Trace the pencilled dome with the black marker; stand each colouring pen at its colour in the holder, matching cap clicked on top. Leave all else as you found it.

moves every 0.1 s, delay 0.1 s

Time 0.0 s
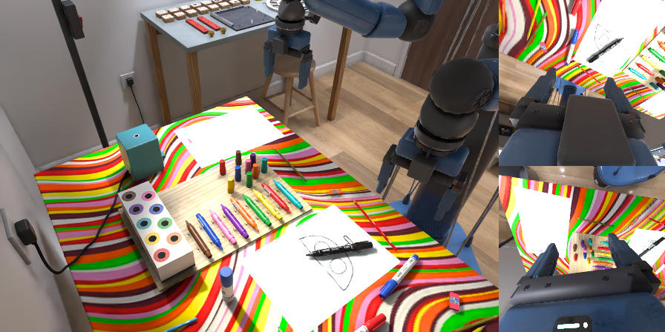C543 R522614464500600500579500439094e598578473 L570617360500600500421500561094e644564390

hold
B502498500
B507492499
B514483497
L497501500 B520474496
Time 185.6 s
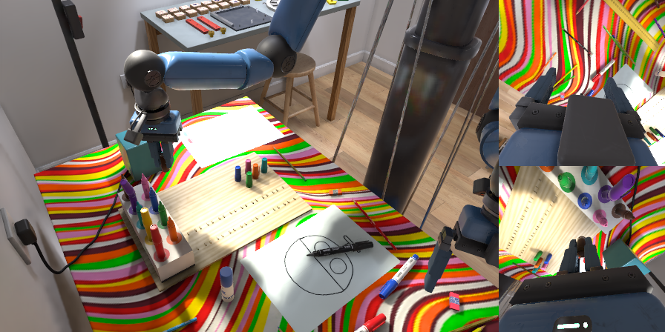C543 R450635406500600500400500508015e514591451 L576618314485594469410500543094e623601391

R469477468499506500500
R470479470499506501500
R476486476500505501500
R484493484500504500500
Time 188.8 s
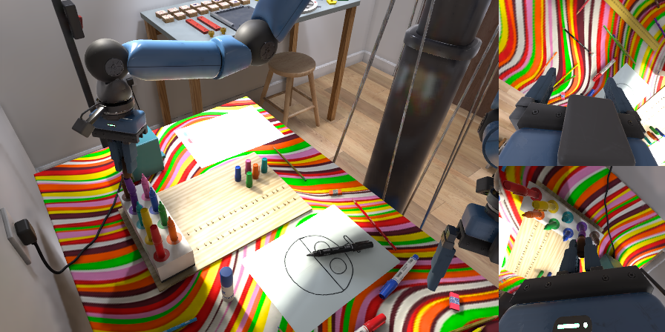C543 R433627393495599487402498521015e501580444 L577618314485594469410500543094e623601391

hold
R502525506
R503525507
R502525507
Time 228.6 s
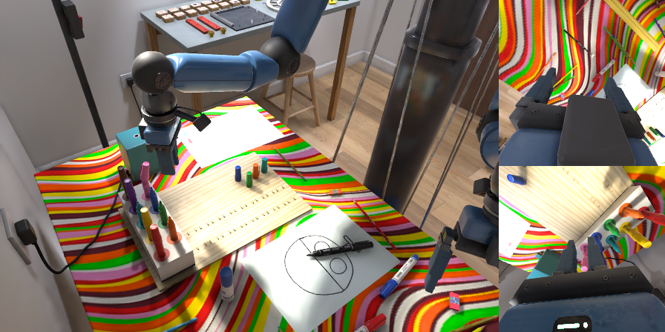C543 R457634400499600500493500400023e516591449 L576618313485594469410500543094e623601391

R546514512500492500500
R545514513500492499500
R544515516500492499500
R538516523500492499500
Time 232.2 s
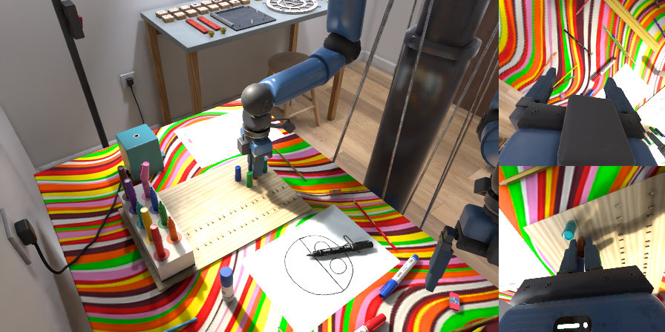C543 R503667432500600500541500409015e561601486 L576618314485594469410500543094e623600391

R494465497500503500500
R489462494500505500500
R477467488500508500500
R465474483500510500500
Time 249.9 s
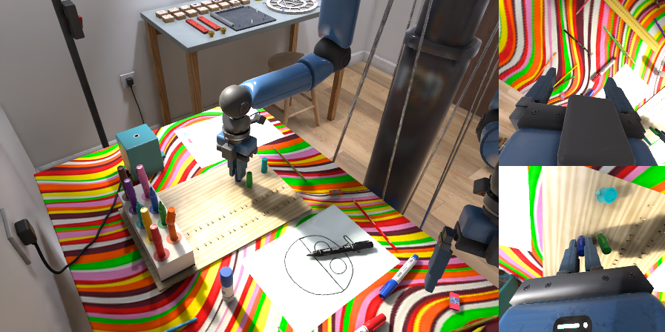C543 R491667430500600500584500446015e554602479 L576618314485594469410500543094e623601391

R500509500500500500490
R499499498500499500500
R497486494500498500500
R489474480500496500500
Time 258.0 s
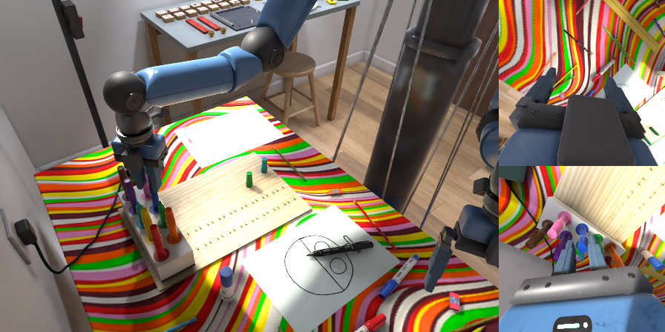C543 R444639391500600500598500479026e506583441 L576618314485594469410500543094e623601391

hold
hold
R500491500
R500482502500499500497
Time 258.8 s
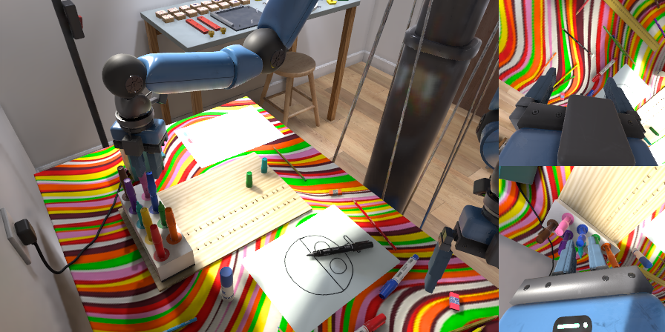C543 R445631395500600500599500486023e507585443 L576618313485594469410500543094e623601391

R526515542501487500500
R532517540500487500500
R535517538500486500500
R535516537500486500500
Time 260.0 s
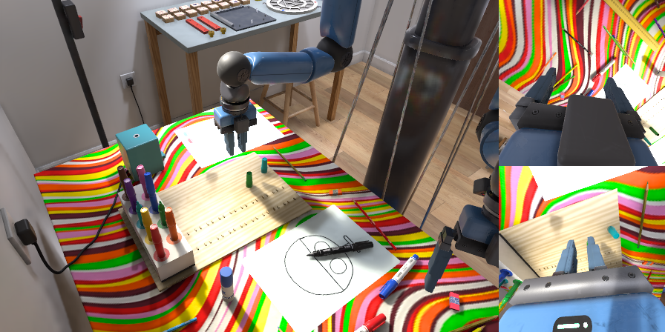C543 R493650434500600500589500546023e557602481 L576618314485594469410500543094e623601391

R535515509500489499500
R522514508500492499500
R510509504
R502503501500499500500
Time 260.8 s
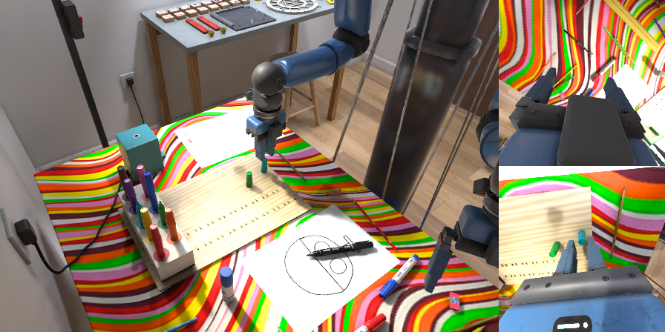C543 R509657439500600500579500561023e569599493 L576618313485594469410500543094e623601391

hold
R500509499
R500518498
R500520499
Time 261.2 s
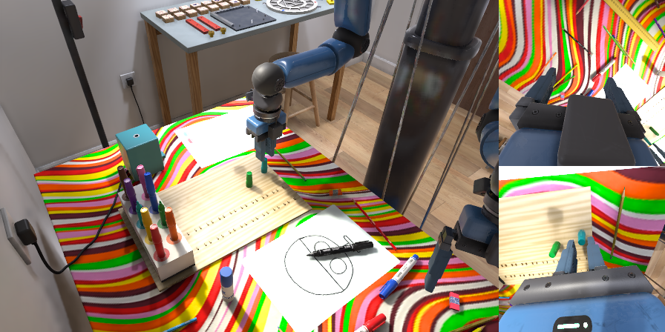C543 R509659439500600500579500561023e568599493 L576618314485594469410500543094e623601391

R500518500
R500512500
R500505500
R500501500
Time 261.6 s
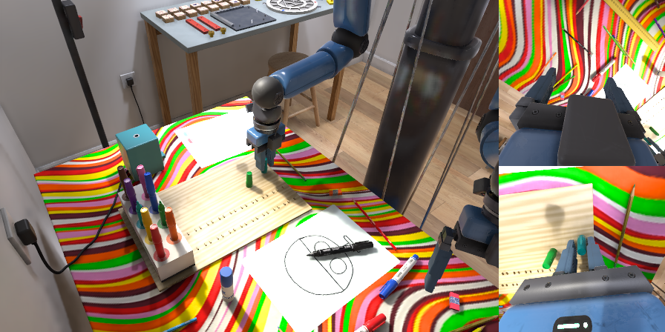C543 R509667438500600500579500561023e568599492 L576618314485594469410500543094e623601391

hold
R500500500500500500490
hold
R500500500
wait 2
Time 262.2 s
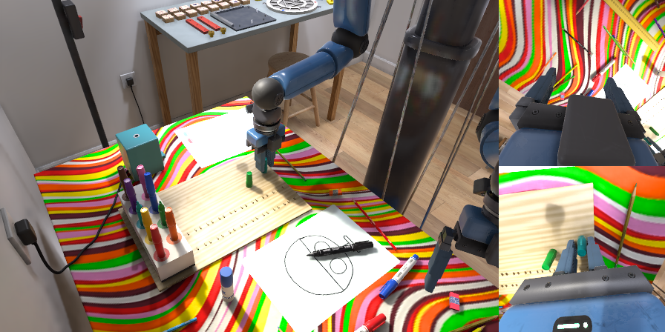C543 R509667438500600500579500561019e568599492 L576618314485594469410500543094e623601391

hold
hold
R500500500500500500497
R500500500500500500497
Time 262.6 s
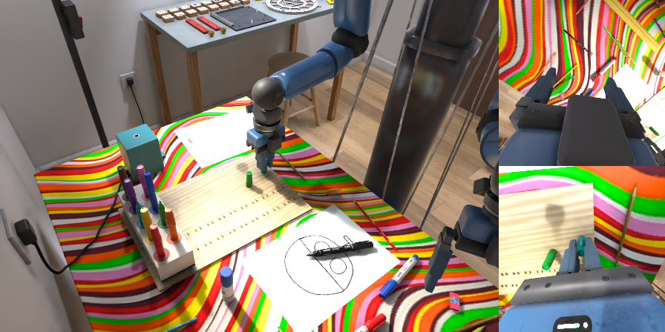C543 R509667438500600500579500561015e568599492 L576618314485594469410500543094e623601391

R500500500500500500497
R500500500500500500497
R500500500500500500497
R500503500500500500497
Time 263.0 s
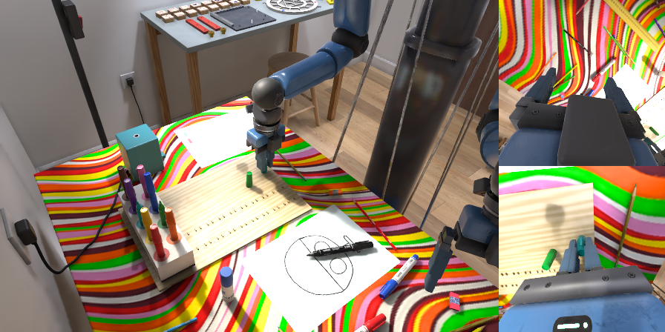C543 R509667438500600500579500561015e568599492 L576618314485594469410500543094e623601391

R500509500
R499506499500501500490
R498494498500503500500
R490482493500506500500
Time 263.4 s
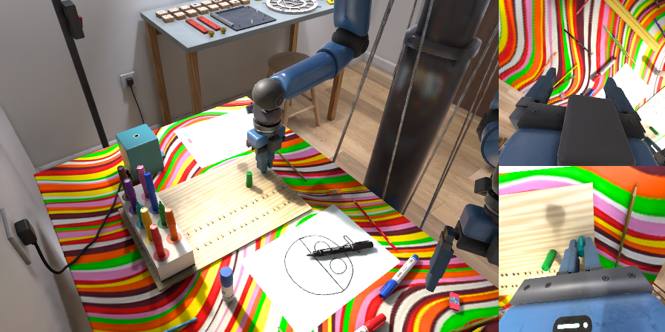C543 R509667438500600500580500560015e567599492 L576618314485594469410500543094e623600391

R476475484500510500500
R467474478500512499500
R463474475500514499500
R460474473500515500500
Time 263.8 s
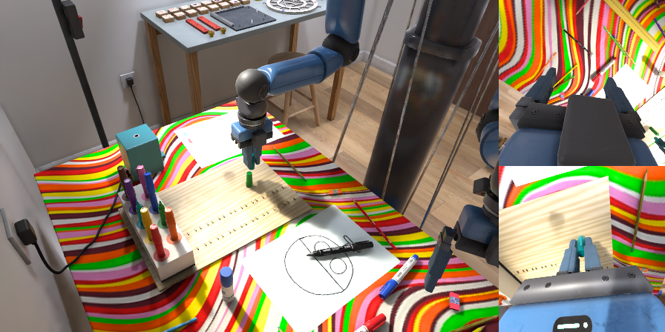C543 R498657431500600500588500547015e560601485 L576618314485594469410500543094e623601391

R460474473500514500500
R460475473500514500500
R460475473500515501500
R460474473500515501500
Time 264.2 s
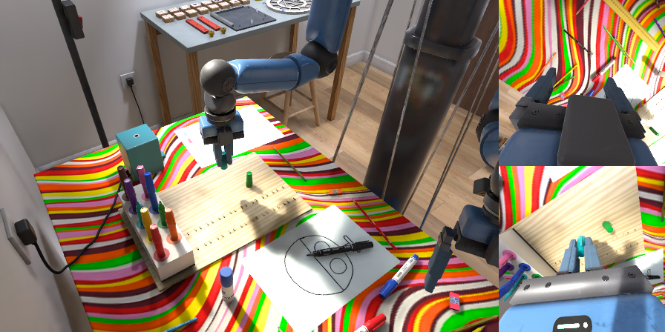C543 R480646419500600500597500526015e543602470 L576618314485594469410500543094e623601391

R460474473500514500500
R460475473500514500500
R460475473500514500500
R461475474500514501500
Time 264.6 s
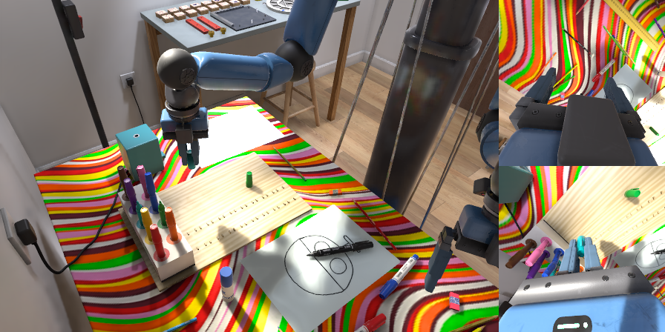C543 R462635407500600500600500504015e525597456 L576618314485594469410500543094e623601391

R461475474500514501500
R465479476500513500500
R473486482499511500500
R483494489499507501500
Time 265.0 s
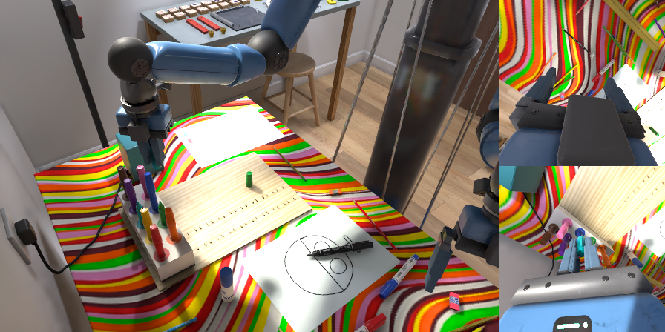C543 R448626397500600501599500485015e509586444 L576618314485594469410500543094e623601391

R493498495
R499499499
R501499500500500500500
hold
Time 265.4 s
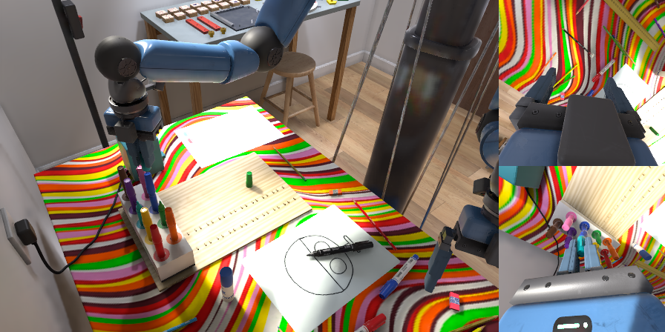C543 R443624394500600500598500479015e505582441 L576618314485594469410500543094e623601391

R500500500
hold
hold
hold
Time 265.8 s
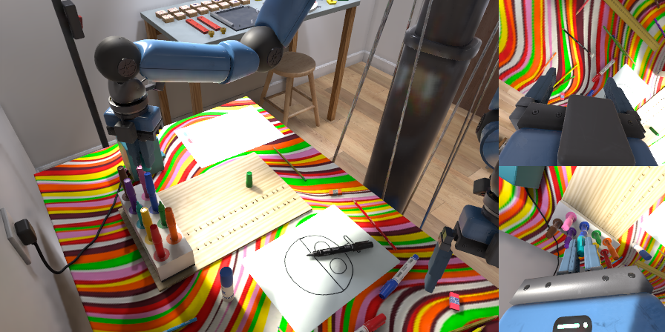C543 R443624394500600500598500479015e505582441 L576618314485594469410500543094e623601391

hold
hold
hold
hold
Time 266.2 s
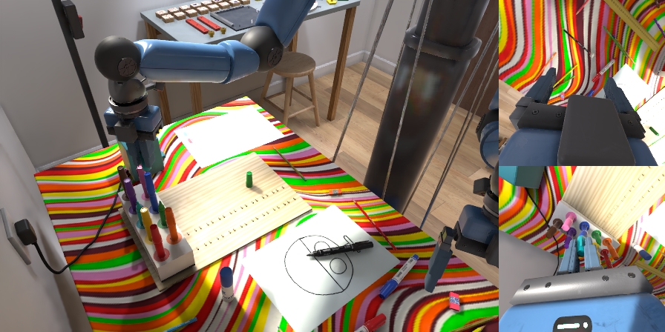C543 R443624394500600500598500479015e505582441 L576618314485594469410500543094e623601391

hold
hold
hold
hold
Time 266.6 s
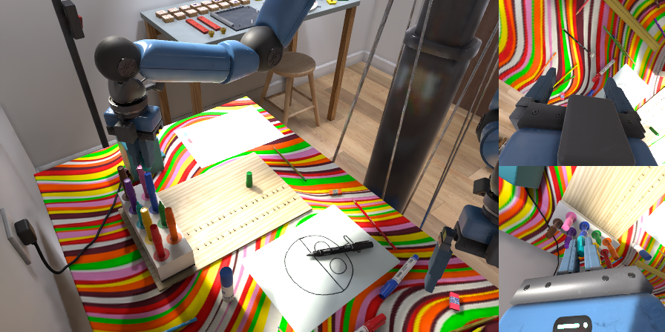C543 R443624394500600500598500479015e505582441 L576618314485594469410500543094e623601391

hold
hold
hold
R500504500
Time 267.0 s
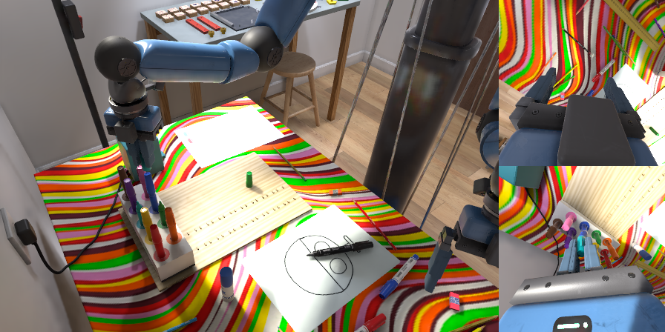C543 R443624394500600500598500479015e505582441 L576618314485594469410500543094e623601391

R499507499
R499508499
R500506499
R503504497
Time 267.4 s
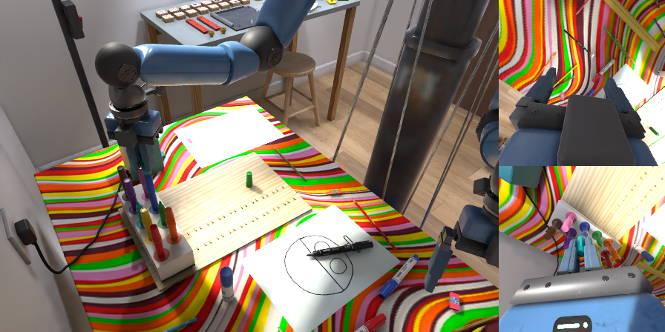C543 R443627394500600500598500479015e505582441 L576618314485594469410500543094e623601391

R506504494501500500500
R505506495502500499500
R502509497
R501513498502500499500
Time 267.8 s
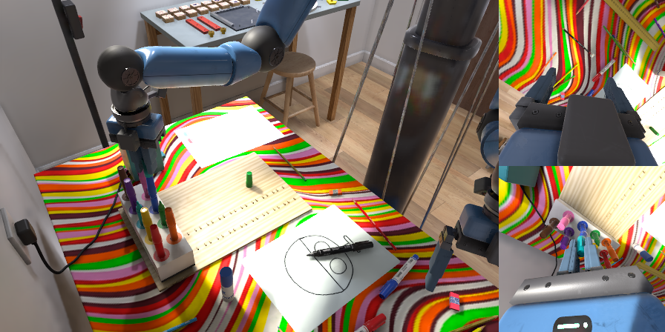C543 R444627392500600501598501479015e505582440 L576618314485594469410500543094e623600391

R501517498503500499500
R501520499
R502522499502500498500
R502523498503500497500
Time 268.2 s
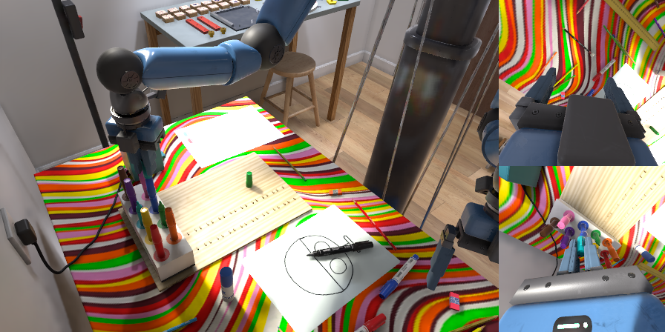C543 R444627391499600503598502479015e505581439 L577618314485594469410500543094e623600391

R501524497
R501524496503499497500
R501524496
R501524497503500498500
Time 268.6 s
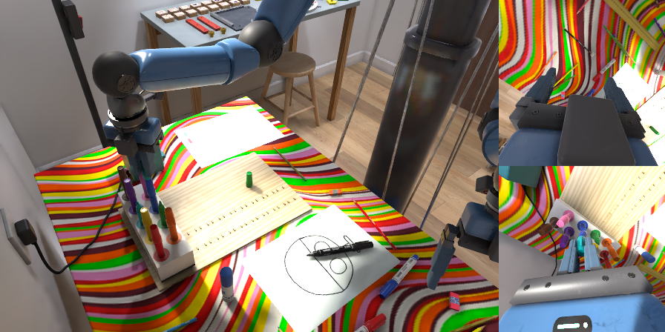C543 R444627390500600506598501479015e503578437 L577618314485594469410500543094e623600391

R501524498
R501525498502500498500
R500523499502500498500
R501515499
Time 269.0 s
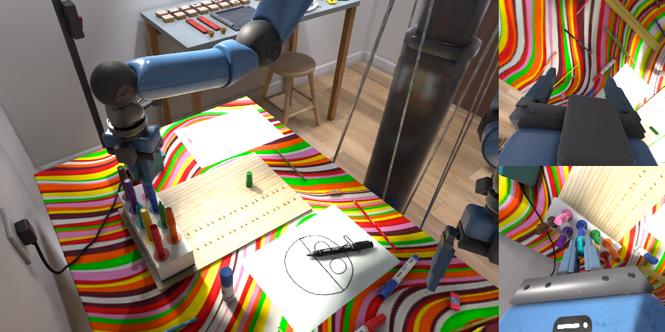C543 R444630388501600509598501479015e503577435 L577618314485594469410500543094e623601391

R501515499
hold
hold
hold
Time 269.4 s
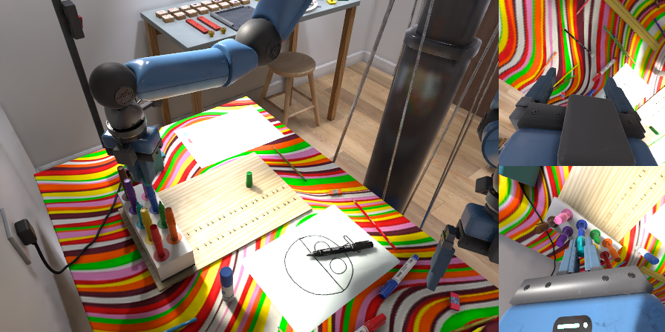C543 R444630388501600510598501479015e502576434 L577618314485594469410500543094e623601391

R501518502499500499500
R501521503497500500500
R501522503
R501520503
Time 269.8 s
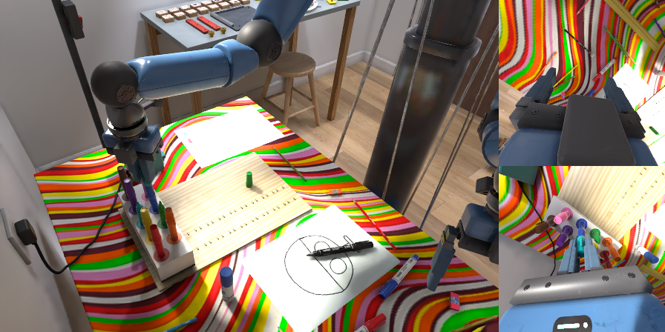C543 R443630388500600507598501479015e503577435 L577618314485594469410500543094e623600391

R501514504498500499500
R501506506497500499500
R501503507496499499500
R501501507496500500500
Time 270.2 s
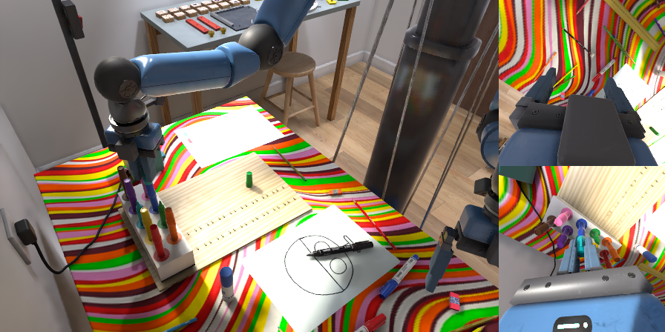C543 R444630389500600503598501479015e504580437 L576618313485594469410500543094e623601391

R502497505
R501494501499500500500
R497495493501500500500
R493499485502500500500
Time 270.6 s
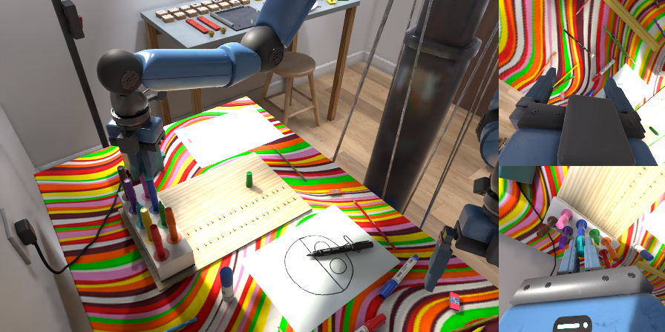C543 R444628390500600500598500479015e505582440 L576618314485594469410500543094e623601391

R490505477503500499500
R488509474503500499500
R491511481
R496510491
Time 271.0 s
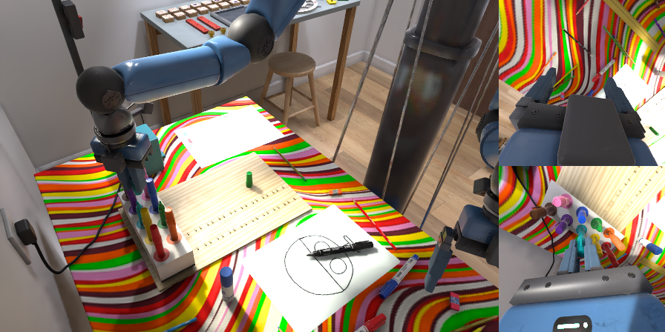C543 R439630381502600505598499479015e499572432 L576618313485594469410500543094e623601391

R499506498
hold
hold
hold
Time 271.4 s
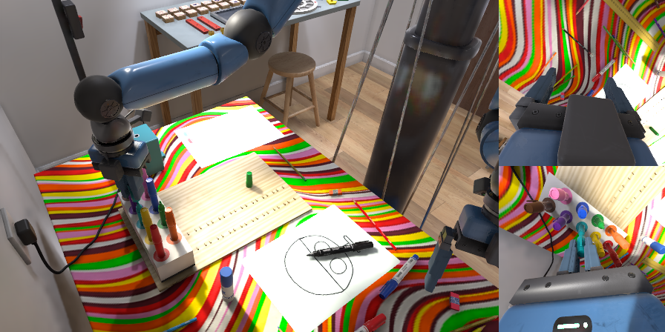C543 R439633379501600504598500479015e498569430 L576618314485594469410500543094e623601391

R500507500498500501500
R500513500496500501500
R500513501497500501500
R500510500498500501511
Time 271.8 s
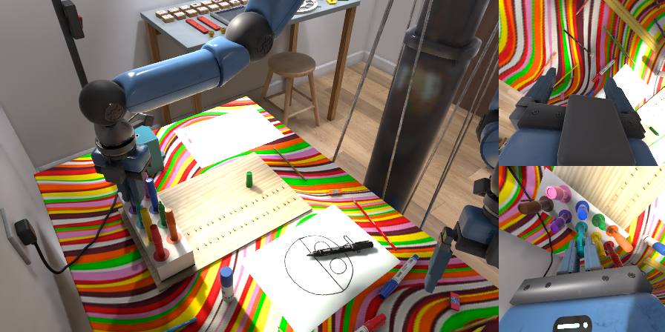C543 R439636379500600501598500479015e499571431 L576618313485594469410500543094e623601391

R500507500
R500503499
hold
hold
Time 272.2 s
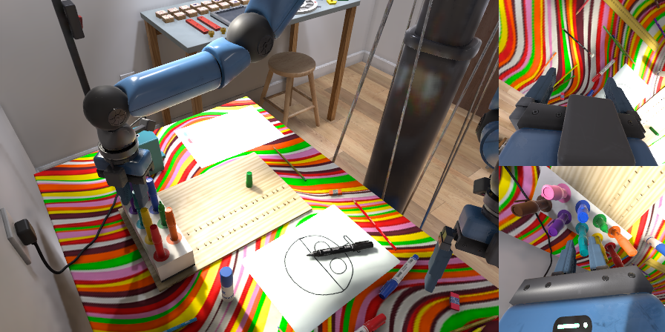C543 R439639379500600500598500479026e499572431 L576618314485594469410500543094e623601391

hold
hold
hold
R500492500
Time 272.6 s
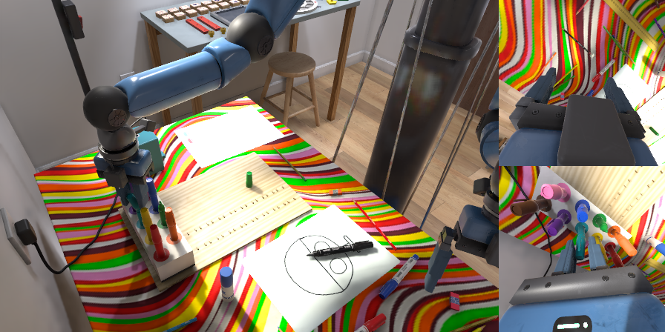C543 R439639379500600500598500479026e499572431 L576618314485594469410500543094e623601391

R501483502500500500497
R503479508500501500500
R507481516500502499500
R518492525500502499500
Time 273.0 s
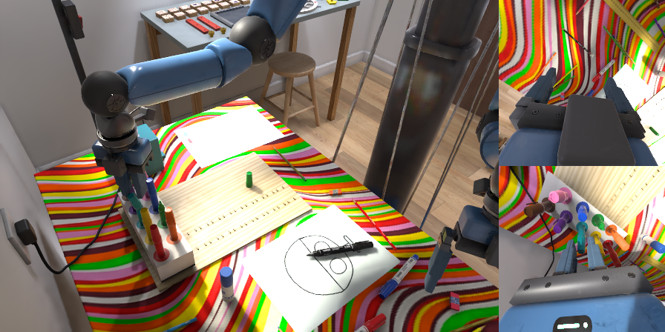C543 R439633380499600500598501478023e500574433 L576618313485594469410500543094e623601391

R529503531501503500500
R537509533501503500500
R540510532500503500500
R541510532500503499500
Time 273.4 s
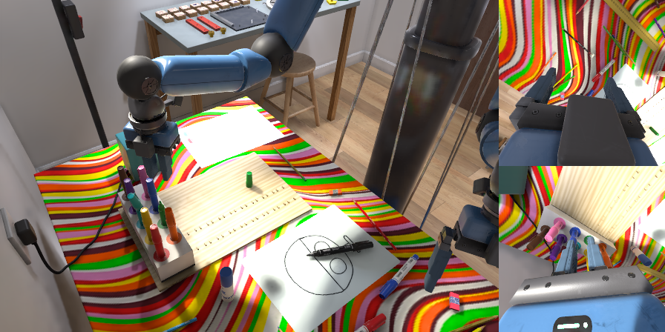C543 R453633394499600500597501474023e511587443 L576618314485594469410500543094e623601391

R542510532501503499500
R542510531
R541510531500502500500
R541510531500503500500
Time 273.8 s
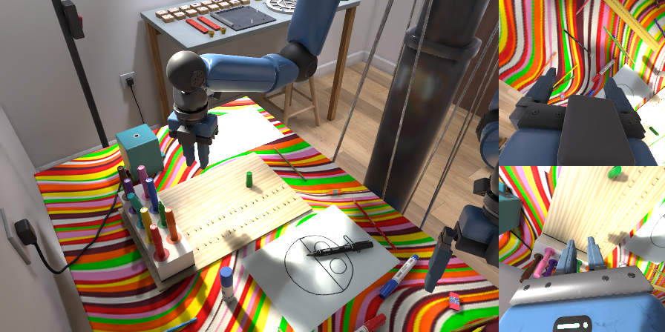C543 R471637408499600500595501470023e528597457 L576618314485594469410500543094e623601391

R541510531500503499500
R539513528500503499500
R535518523501503499500
R529529514501503500500
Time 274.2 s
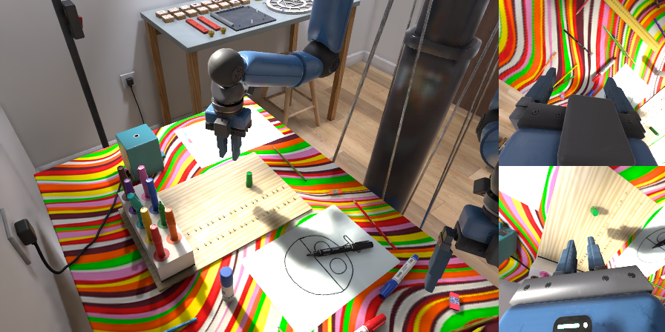C543 R489642421500600500594500466023e545602471 L576618314485594469410500543094e623601391

R522537505500503500500
R516532503
R511522504500501500500
R506511503500501500500
